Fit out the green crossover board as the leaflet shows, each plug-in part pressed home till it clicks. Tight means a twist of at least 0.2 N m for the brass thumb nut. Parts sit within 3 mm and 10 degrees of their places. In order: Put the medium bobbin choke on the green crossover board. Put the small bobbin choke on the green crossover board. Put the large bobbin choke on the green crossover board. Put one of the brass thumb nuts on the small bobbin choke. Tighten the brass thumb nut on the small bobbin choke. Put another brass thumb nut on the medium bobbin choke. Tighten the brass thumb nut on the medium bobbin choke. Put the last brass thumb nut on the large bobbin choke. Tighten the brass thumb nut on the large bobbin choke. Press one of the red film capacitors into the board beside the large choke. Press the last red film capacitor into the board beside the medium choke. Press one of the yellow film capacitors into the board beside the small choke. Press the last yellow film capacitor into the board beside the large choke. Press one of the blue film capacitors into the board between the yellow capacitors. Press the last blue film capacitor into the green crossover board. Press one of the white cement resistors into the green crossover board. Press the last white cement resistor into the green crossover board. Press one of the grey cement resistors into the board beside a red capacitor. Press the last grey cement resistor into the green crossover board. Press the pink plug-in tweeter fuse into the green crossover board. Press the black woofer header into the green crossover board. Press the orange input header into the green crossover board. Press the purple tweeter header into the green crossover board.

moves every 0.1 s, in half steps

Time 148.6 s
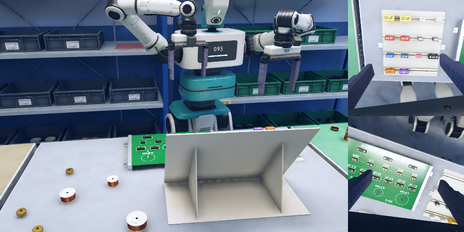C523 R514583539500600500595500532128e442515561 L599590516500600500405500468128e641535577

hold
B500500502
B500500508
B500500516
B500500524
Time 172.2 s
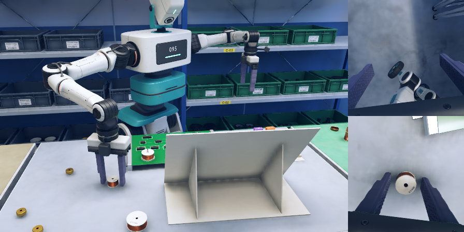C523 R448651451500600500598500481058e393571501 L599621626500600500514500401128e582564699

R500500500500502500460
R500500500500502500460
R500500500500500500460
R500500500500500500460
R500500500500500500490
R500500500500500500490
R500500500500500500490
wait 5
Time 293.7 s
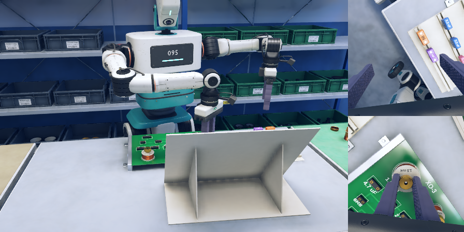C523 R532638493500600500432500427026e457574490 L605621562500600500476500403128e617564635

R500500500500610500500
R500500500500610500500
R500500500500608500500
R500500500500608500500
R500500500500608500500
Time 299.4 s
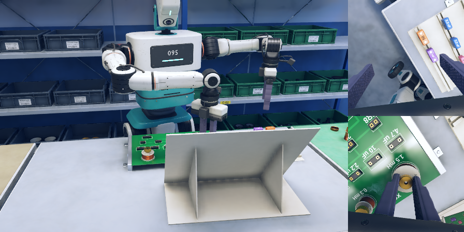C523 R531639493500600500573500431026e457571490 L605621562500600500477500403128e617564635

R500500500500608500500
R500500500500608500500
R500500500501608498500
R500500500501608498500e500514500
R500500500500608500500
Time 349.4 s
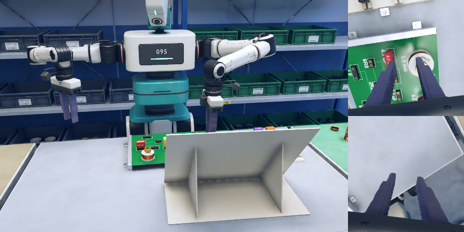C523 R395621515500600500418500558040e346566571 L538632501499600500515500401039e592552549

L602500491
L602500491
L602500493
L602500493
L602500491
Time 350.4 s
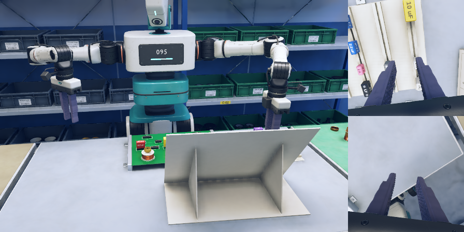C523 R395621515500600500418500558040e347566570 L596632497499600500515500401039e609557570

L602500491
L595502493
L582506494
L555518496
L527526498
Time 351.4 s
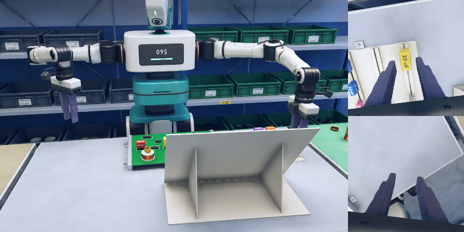C523 R395621515500600500418500558040e347566570 L618637495500600500515500401039e610561570

L499530502
L502536501
L500530500
L500516500
L500504500
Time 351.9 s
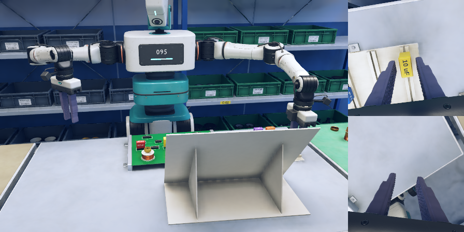C523 R395621515500600500418500558040e347566570 L618644496500600500515500401039e610563569

hold
L500500500500500500461
hold
hold
hold
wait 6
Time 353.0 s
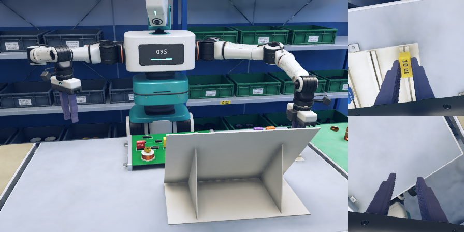C523 R395621515500600500418500558040e347566570 L618644496500600500515500401021e610563569

L500478500e500486500
L496454500e501478503
L480434503e503472510
L458426507
L432440509
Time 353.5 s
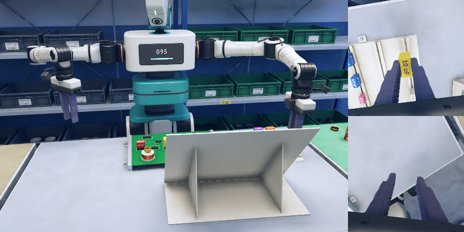C523 R395621515500600500418500558040e347566570 L614633496500600499515499401021e610558572

L409466511
L400486514
L395498514
L395500514
L395500514e487484480
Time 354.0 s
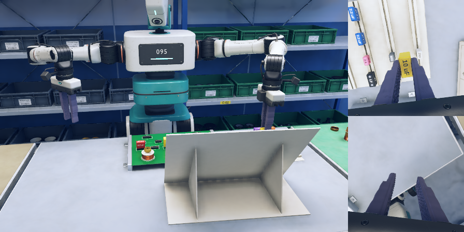C523 R395621515500600500418500558040e347566570 L586626500501600500515500401021e610555571

L396500512e482482474
L396500512
L395500514
L395500514
L395500514
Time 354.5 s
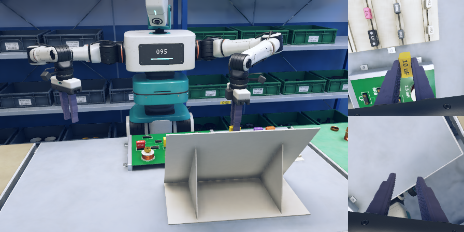C523 R395621515500600500418500558040e347566570 L556626504501600500515500401021e603552562

L395500514
L396500512e455486452
L398502513e450486452
L407514512e449494454
L423528510
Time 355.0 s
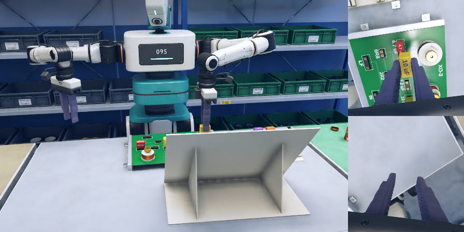C523 R395621515500600500418500558040e347566570 L528627508501600500515500401021e590549548

L452536507
L480534503
L496522500
hold
hold
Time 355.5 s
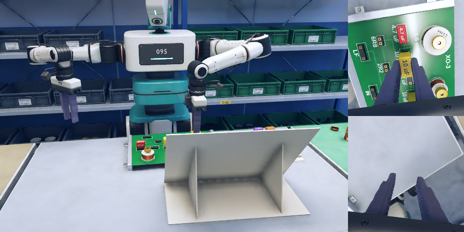C523 R395621515500600500418500558040e347566570 L521634509500600500515500401021e586552544

hold
L502510501
L503518499
L501518498
L500512500
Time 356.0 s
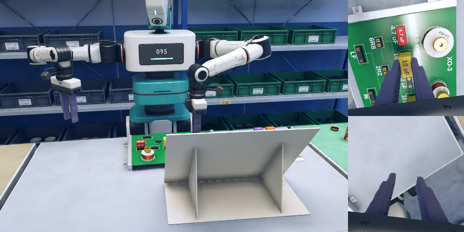C523 R395621515500600500418500558040e347566571 L522637509500600500515500401021e586553544

L500510500
L502514501
L502520501
L502526501
L502526501
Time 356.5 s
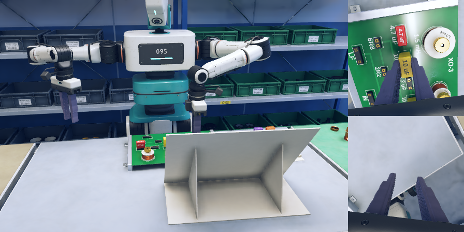C523 R395621515500600500418500558040e346566571 L522639509500600500515500401021e586554544

hold
hold
L502508501
L502498501
L500496500
hold
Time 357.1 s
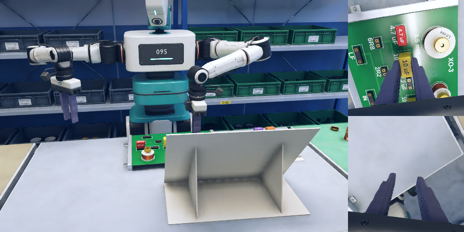C523 R395621515500600500418500558040e346566571 L522639509500600500515500401021e586554544

hold
hold
L500498500500500500515
L500500500
hold
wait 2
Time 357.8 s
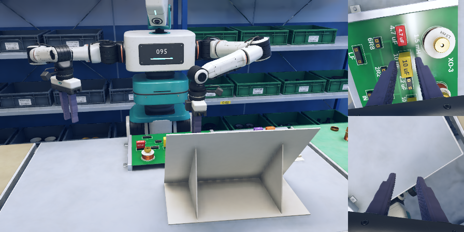C523 R395621515500600500418500558040e347566571 L522639509500600500515500401036e586554544

hold
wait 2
L504482501500500500494
L512466503
L538472508
L566488518
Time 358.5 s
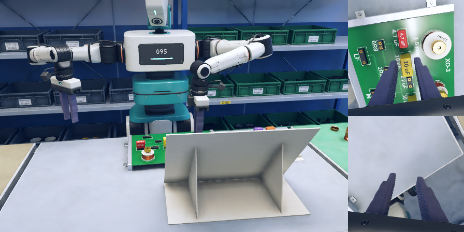C523 R395621515500600500418500558040e347566571 L525634509500600500515500401030e589552547

L588498522e563498559
L600500525e563502568
L604500526e562506576
L604502526
L604500524
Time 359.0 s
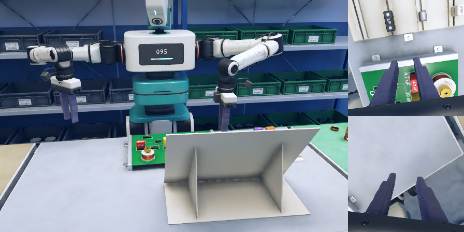C523 R395621515500600500418500558040e347566571 L553634516499600499515500401030e607554567

L604500524
L604500526
L604500526
L604500524
L604500524
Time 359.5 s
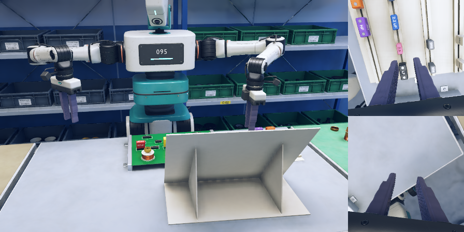C523 R395621515500600500418500558040e346566571 L582634523499600500515500401030e617560590

L604500524
L602502525
L596506523
L584514521
L555526513
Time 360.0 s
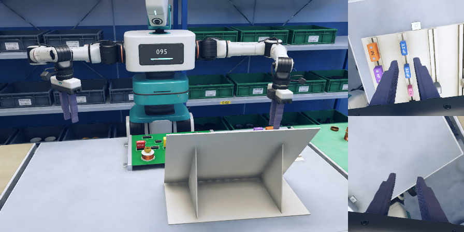C523 R395621515500600500418500558040e347566571 L607635529499600500515500401030e619564604

L524532505
L508522501
hold
hold
hold
hold
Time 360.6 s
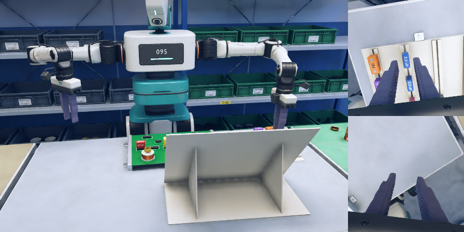C523 R395621515500600500418500558040e347566570 L612640530500600500515500401030e619565605

L500516500
L500532500
L501534498
L503528499
L502516501
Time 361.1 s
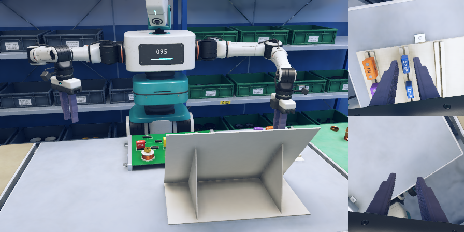C523 R395621515500600500418500558040e347566570 L612646530500600500515500401030e619566604

L500506500
hold
L500500500500500500470
hold
hold
hold
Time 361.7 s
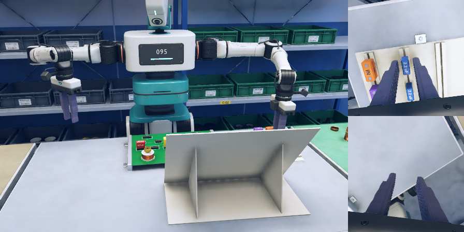C523 R395621515500600500418500558040e347566570 L613647530500600500515500401017e619566604

hold
hold
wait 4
L500478500
L496452499
L484428496e498486499
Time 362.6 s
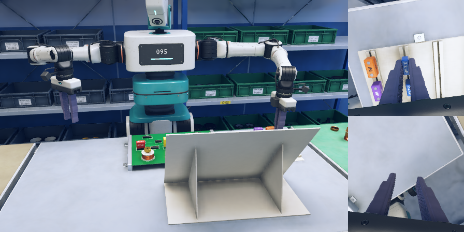C523 R395621515500600500418500558040e347566570 L612642530500600500515500401012e619565605

L466416493e497482490
L439426486e497480475
L417448482e496476462
L403472479
L396490476
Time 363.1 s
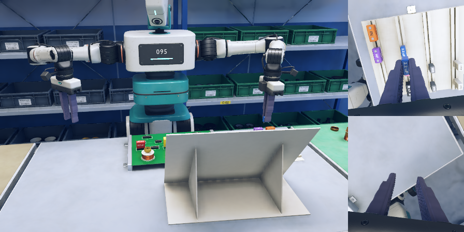C523 R395621515500600500418500558040e347566570 L594625526501600500515500401012e618559597

L394498475
L393500477
L395500478
L396500476e468474423
L394500475e461472420
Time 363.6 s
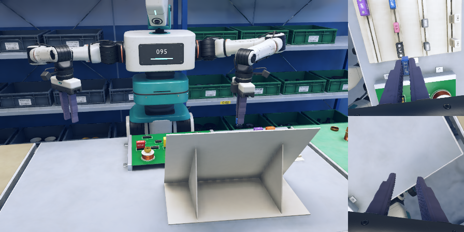C523 R395621515500600500418500558040e347566570 L564625519501600500515500401012e612553577

L394500475
L396500476
L396500476
L394500475e432486423
L396502476e427484430
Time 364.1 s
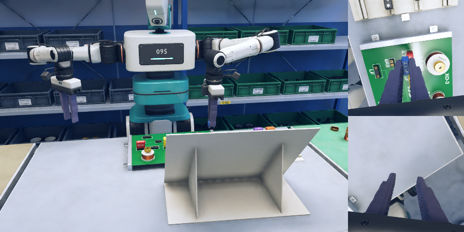C523 R395621515500600500418500558040e347566570 L538625513500600500515500401012e596548554

L396502476
L397506476
L413530481
L433552484
L461556489
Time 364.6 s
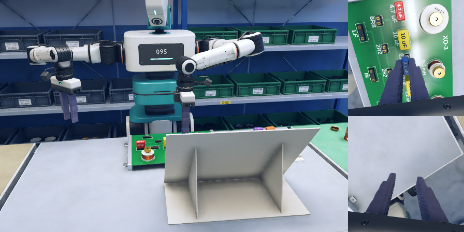C523 R395621515500600500418500558040e347566570 L511630508500600501515501401012e575550539

L487546495
L498524499
hold
L502502501
hold
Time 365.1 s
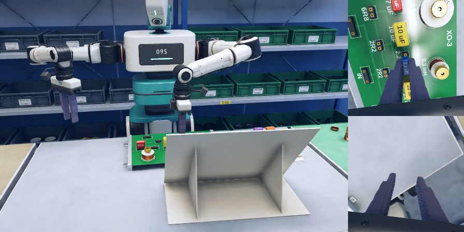C523 R395621515500600500418500558040e347566570 L507637507500600500515500401012e574553537

hold
hold
L500508500
L502516501
L502518501
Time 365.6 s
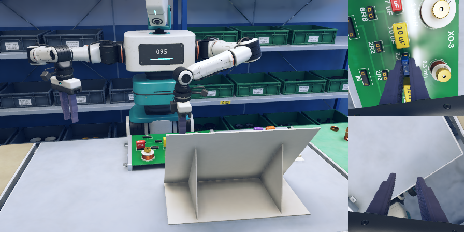C523 R395621515500600500418500558040e347566571 L508640507500600500515500401012e574554537

L500512500
L500510500
L502514501
L502520501
L502526501
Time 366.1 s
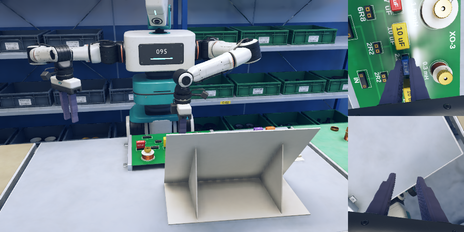C523 R395621515500600500418500558040e347566571 L507642507500600500515500401012e574555537

L502524501
hold
hold
L502506501
L500498500
L500496500
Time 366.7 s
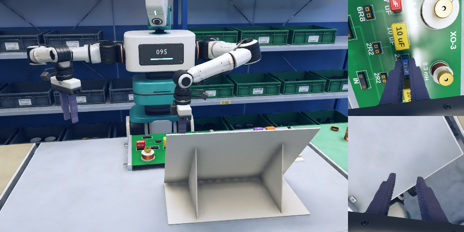C523 R395621515500600500418500558040e347566571 L507642507500600500515500401012e574556537

hold
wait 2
L500498500501500498515
L500500500
L500500500500500500500
hold
